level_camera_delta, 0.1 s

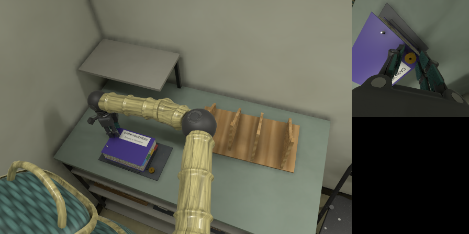R -420 1108 755, 0 100 2, -8 -2 100, 38. Base. Camera 1213, -9 80 59, 99 11 0

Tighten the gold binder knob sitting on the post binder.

R500500500500449499500
